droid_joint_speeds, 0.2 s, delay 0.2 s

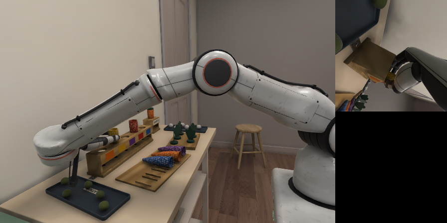R joints -29 57 60 -114 106 0, 757 75 870, -18 -96 -20, 98 -19 -1, 31, tips 21 40 176, 34 91 178, 9 94 177, -15 61 79, -31 60 72. Torso joints 356. Base. Camera 227 621 1103, 44 -88 -19, -90 -44 -4

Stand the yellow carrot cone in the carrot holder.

[0.00, 0.00, 0.00, 0.00, 0.01, 0.00, 0.77, -0.005, -0.056, 0.010, 0.005, 0.031, 0.005, 0.000, 0.026, 0.006, 0.000, 0.000, 0.000, 0.000, 0.000, 0.000, 0.000, 0.000, 0.000, 0.00]
